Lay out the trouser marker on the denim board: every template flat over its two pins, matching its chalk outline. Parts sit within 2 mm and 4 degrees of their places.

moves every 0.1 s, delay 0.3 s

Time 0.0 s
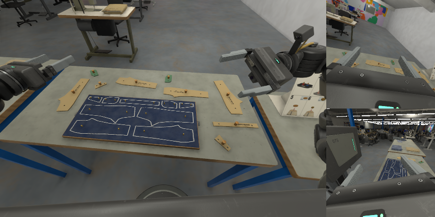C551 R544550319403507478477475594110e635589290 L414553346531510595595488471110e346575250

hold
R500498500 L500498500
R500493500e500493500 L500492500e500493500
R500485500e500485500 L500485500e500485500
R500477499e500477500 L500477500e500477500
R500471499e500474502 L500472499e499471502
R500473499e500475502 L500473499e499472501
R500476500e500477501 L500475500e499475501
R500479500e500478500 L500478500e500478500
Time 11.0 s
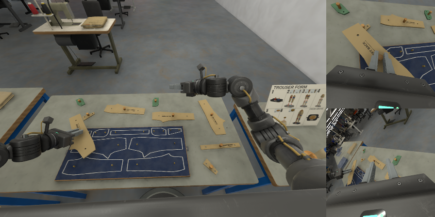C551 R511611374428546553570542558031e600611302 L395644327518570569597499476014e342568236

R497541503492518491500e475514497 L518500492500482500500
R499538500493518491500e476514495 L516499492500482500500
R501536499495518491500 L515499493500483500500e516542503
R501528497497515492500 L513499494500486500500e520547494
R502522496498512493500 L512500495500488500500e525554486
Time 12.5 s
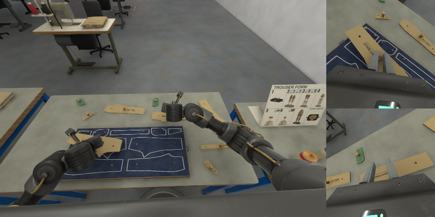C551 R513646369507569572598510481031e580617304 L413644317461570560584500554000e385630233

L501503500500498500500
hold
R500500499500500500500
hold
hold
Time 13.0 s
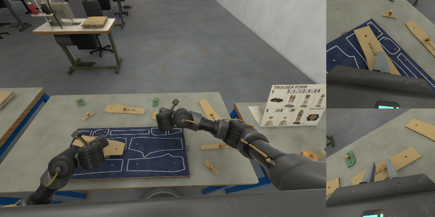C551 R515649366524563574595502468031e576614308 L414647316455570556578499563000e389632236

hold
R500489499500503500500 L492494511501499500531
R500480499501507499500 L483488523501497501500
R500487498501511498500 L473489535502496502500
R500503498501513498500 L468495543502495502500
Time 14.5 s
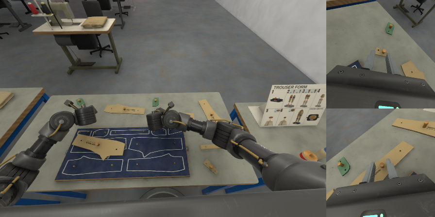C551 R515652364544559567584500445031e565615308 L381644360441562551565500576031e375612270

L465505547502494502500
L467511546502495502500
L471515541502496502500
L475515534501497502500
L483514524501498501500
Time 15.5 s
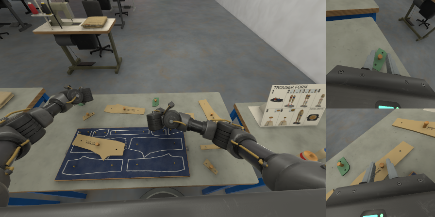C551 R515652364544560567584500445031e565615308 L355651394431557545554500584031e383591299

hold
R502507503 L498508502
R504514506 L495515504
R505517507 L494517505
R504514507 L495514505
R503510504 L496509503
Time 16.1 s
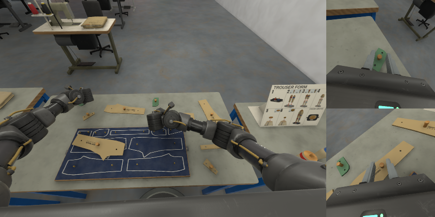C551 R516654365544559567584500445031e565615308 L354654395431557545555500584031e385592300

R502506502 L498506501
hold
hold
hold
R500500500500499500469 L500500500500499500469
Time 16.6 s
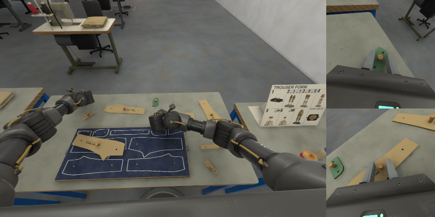C551 R517659367544559567584500445031e565614309 L353659396431557545555500584031e389593302

hold
L500500500
hold
hold
hold
hold
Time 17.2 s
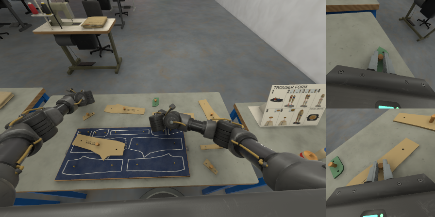C551 R517659367543559568584500446015e566614309 L353659396431557545554500584014e389594302

hold
R500488500 L501489499500501500500
R499477500500499500500 L502477498500502500500
R497469501500495500500 L504469496500506500500
R496470500500490500500 L508470492500510500500
R494473501500485500500 L513474488500515500500
R493478501500482500500 L517478485500518500500
R491484500500479500500 L519483483500521500500
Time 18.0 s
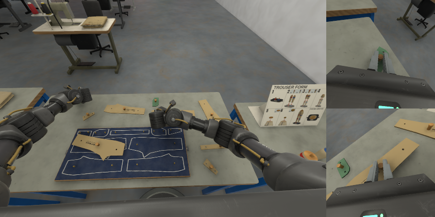C551 R516649367539560570587500452015e568614309 L355649395434556549560500580014e379590297

R491489499500479500500 L520489482500521500500
R490494498500479500500 L520495482500521499500
R490498497500479500500 L521498482500521499500
R490500496500479500500 L521500482500522500500
R491500495500479500500 L521500482500522500500
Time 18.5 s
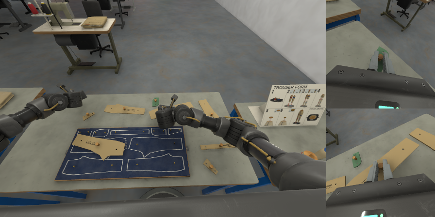C551 R512642367514560579598500482015e578612310 L363642387453556568582500557014e363583283

R491499494500479500500 L521500481500521500500
R491499493500479500500 L520500481500521500500
R490500492500479501500e522453521 L521501480500521500500
R491501491499479501500e520452519 L521500480500522500500
R492501490499479500500e519458515 L521500480500521500500
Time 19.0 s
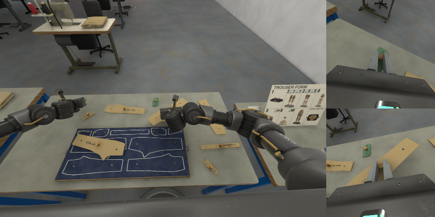C551 R507642365486559579598499518015e589599316 L373642378479557580597500525014e354578271

R492499489500479500500e516468509 L520499480500521500500
R492500488500479500500 L521500480500521499500
R492499487500479500500 L521500479500521499500
R492499486500479500500 L521500479500521500500
R492499485500478501500 L520499478500521500500
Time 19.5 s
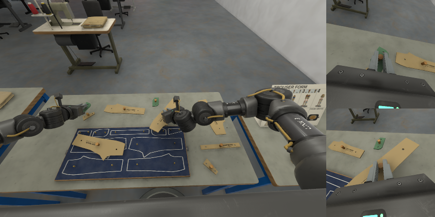C551 R503642360460560569586500551015e597581322 L384642368508557582599500490014e349574262

R492500484500478501500 L521499478500521500500
R492501483500479500500 L521500478499521500500
R492500483500479500500 L521500478499521500500
R493499482500480500500 L520500478500521500500
R494500481500479500500 L519500477500521500500
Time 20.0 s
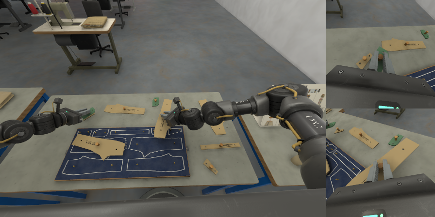C551 R499642352437559551563500578015e604577321 L394642358536557574590500456014e346571256

R494500479500479500500 L519500477500521500500
R494500479500479500500e500489503 L520500476500521499500
R494499478499479500500 L520500477500521499500
R494500477499479500500 L520501476500521500500
R495500476500479500500 L519503477500521500500
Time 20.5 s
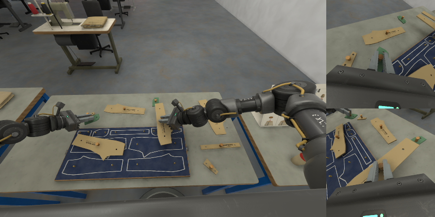C551 R496642343424559527533499595015e606573321 L403642347559557557569500428014e345569255

R495500476500479500500 L516509479500518500500
R496500475500479500500 L513513483499515500500
R496500475500479500500 L510514487499511500500
R496499473500479500500 L507512491500508500500
R496499473500479500500 L503507495
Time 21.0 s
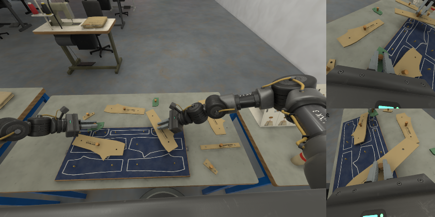C551 R493642331420559498498500600015e603570323 L412645336574557536544500410014e346570258

R497500472500479500500 L501503498
R497500471500478500500e479489510
R497500470500479500500
R498499470500479500500
R498500470499479500500
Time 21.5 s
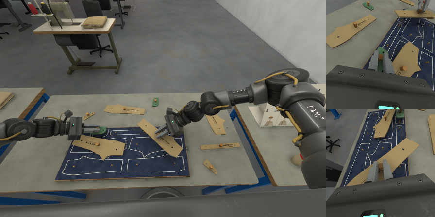C551 R491642318425559471463500593015e596566327 L413648334577557531537500407014e347571260

R499500469499479500500
R499500469500479500500
R499500468500479500500
R499503468500479499500
R499508472500481499500
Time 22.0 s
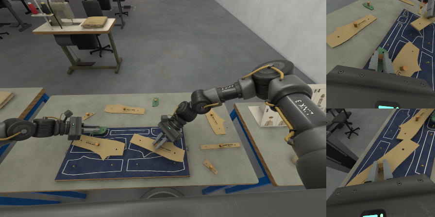C551 R491642303440559447434500575015e585562331 L413648334577557531537500407014e347571260

R499512477500485500500
R500514483500489500500
R501512488500493500500
R501507494
R501503498500499500500
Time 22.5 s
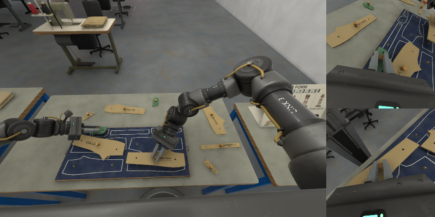C551 R490646291458559431415500553015e571562332 L414648334577556531537500407014e347571260

hold
R500500500
hold
R499504500 L500504500
R499511500 L500510500
R499514500 L501514500
R500512500 L501513500500500501500
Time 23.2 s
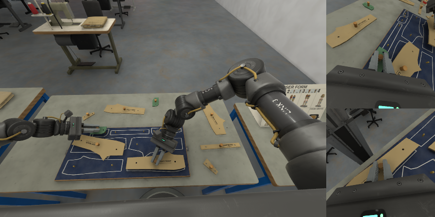C551 R490648289460559430413500550015e569564332 L413648334577557531537500407014e347571260

R500509501 L500509499
R501507500 L500507499
R500506500 L500506499
R500505500 L500505500
R500504500 L500503500
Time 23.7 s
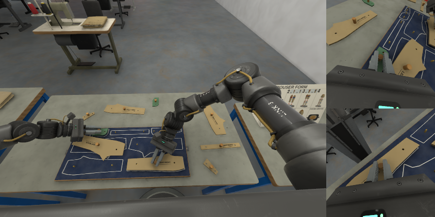C551 R490653290460559430413500550015e567568332 L413653334576557531537500407014e348574261

R500502500500500501500 L500502500
hold
hold
R500501499500500500517 L500501500499500500517
hold
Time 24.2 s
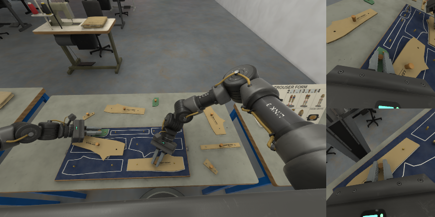C551 R490655290460559430413500550015e567569332 L413655334576557531537500407014e349575262

hold
hold
R500498500 L500497499
R501488501 L501488499
R501477502 L500477497500498500500
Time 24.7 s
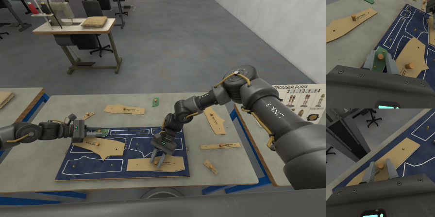C551 R490655289460559430413500550032e567569331 L414655334576557530537500407031e349575262

R504470506 L501470493500495501500
R506471509 L501471486500490501500
R509474515 L503480478499485502500
R511476519 L503490473499481502500
R511474519e511474500 L503496471499480502500
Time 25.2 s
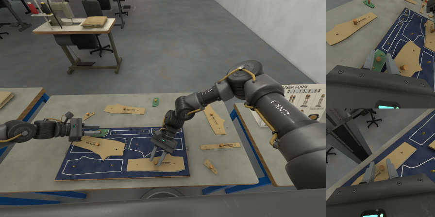C551 R491647291460559430413500550032e571562332 L414647332574558534541500409031e346569255

R509471516 L502499471499480502500
R507474511 L501500473498481501500
R505482506 L501502477498484501500
R502491503 L501505484499489501500
L501508489499493501500
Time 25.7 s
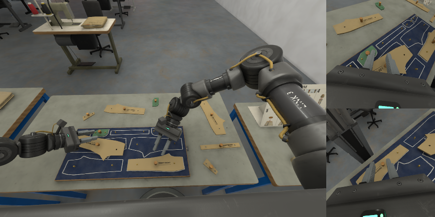C551 R495634299459559430414500550032e576551333 L415644319558561553567500426031e342564241

R500500501 L500507495
L500503499500499500500
L500501500
hold
hold
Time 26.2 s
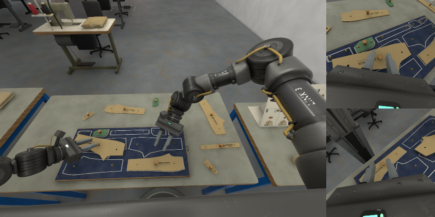C551 R496631300460559430413500550032e577549333 L415646313549563560578500437031e342564239

L501500499503500500500
L500500498507500500500
L500501497509500500500
L500501498509500500500
L502507502
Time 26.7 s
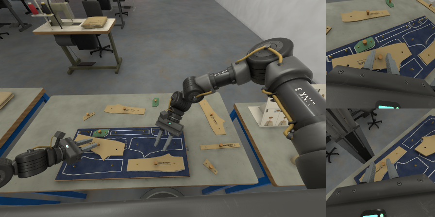C551 R496631300460559430413500550032e577549333 L415646313549560563577502437031e342565238

L505513505
L506515507
L505513506
L503509504
L502506502
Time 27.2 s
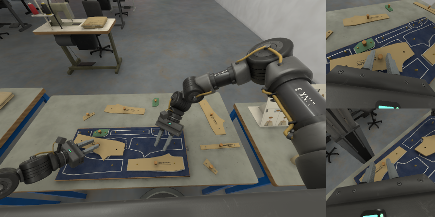C551 R496631300460559430413500550032e577549333 L416650314550555567577507437031e343570240

hold
hold
hold
L501500500500500501469
hold
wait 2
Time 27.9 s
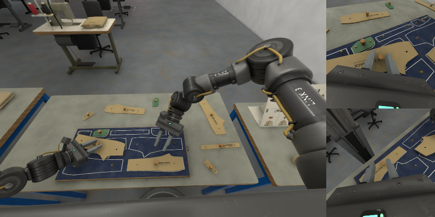C551 R496631300460559430413500550032e577549333 L417653315549555567577507437031e344573242

hold
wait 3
R508502498500505500500 L500493500
R517504496500510500500 L500486500
R528506493500516500500 L500477500
R535507492501519500500 L501474500500499500500
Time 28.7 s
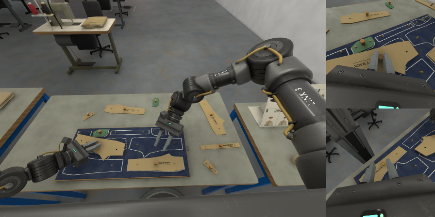C551 R496631300459559430414500550032e578549333 L417653315549556567577508437014e344572242

R538508491500520500500 L501480500499496499500
R538509491500521500500e568518470 L500491501497493499500
R536509492500521500500e566518465 L499499502495489499500
R537509493500521499500e562516461 L498502502494487499500
R537508493500520500500e559517455 L499505501494487499500
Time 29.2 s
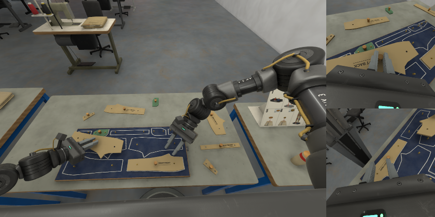C551 R510634297442559445431500572032e606555324 L417644315547556568579507440014e342567239

R538509492500520500500e556517450 L499510500495489499500
R539509492500521500500 L500512500496492500500
R538508493500521499500e548510442 L500511500497495500500
R538509493500521499500e544509438 L500508500
R539510493500521499500
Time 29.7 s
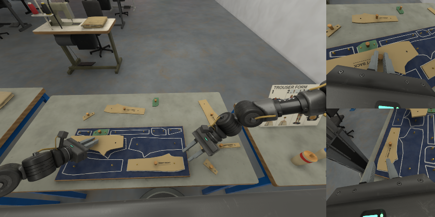C551 R529638293426560468460500592032e635562302 L417646316535562571590501456014e343571242

R540515493500521500500
R538519493500520500500 L500499500
R535522494500518500500
R529519495500515499500
R520515497500511500500
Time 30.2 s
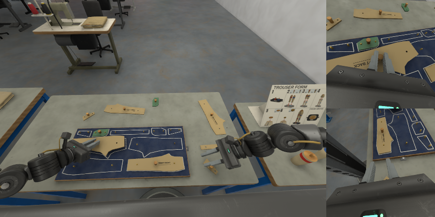C551 R548644290420560496495500600032e652565273 L417648316532563570591500458014e344572243

R514512498500508500500
R507508499
hold
hold
hold
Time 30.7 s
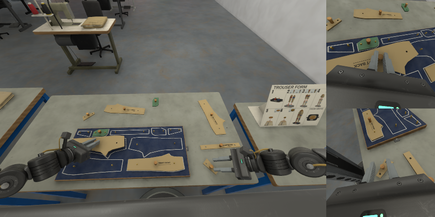C551 R559652289421561512515500599032e656565263 L417648316532563570591500458014e344572243

R496507501 L500507500e501503504
R492514502500500499500 L501513500e503507508
R491517502 L501515500500499500500e503509507
R492513502 L500512500e503508504
R495510500 L499510499e502507501
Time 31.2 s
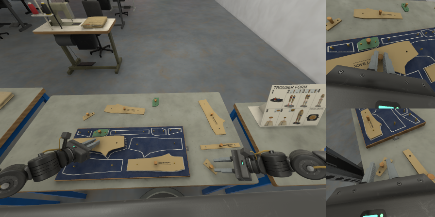C551 R558654289421561512516500599032e655567266 L417650316532563570591500458014e344573244

R497506500 L500508499
L500505500
L500502500
hold
R500500500500500500469
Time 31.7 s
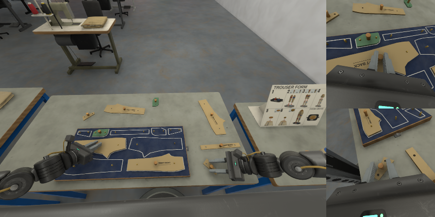C551 R556659289422561512516500599032e653571270 L417655316532563571591500459014e345577245

hold
hold
hold
hold
hold
hold
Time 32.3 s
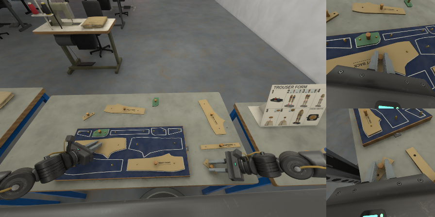C551 R555659289422561512516500599015e652571269 L417655316532563571591500459014e345577245

hold
R499488501 L500501500500500500516
R496477504500502500500
R490470511500506500500
R484471520500510500500
R476474531500515500500
R471478539501519500500 L500498501
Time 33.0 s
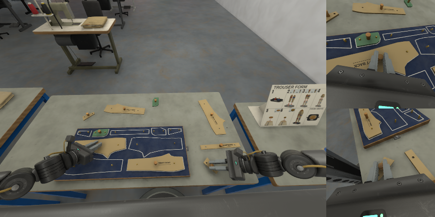C551 R555654290422561514517500598014e654568268 L417655316532563571591500459023e345577245

R468486542501521501500 L501488502500501500500
R467493543500522501500 L501478505
R468499542500522500500 L504473515500503500500
R468500543500522500500 L508476527500506499500
R468501543500522500500 L513485542500509499500
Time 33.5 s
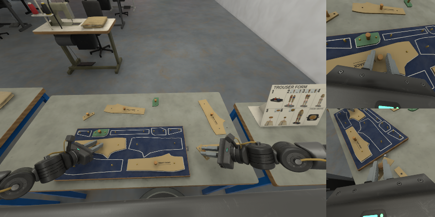C551 R542643306429561535544500590014e648574279 L417653316532563571591500459030e345574245

R468501543500523500500 L516494552501511500500
R469501542500522500500e451530537 L517499556501512500500
R469500542501522500500 L517500556501513500500
R470500541501522499500 L517499556500513499500e518506545
R470500540500522499500e444519530 L517499556500512499500e521505547
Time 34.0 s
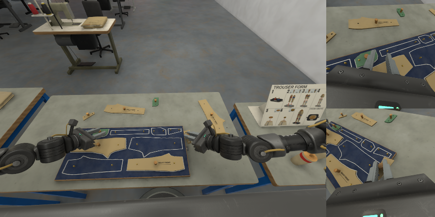C551 R526643327446561558573501568014e628590297 L422645334541562567585500447030e347574256

R470500540500522500500e446520523 L517502556500512500500e525505547
R469500542500522500500e445527513 L517506555501512500500e529508547
R470501540500522500500e443529507 L515511549501511500500
R471500540500521500500 L512513539501509500500
R470502539500521500500 L509514528500506500500
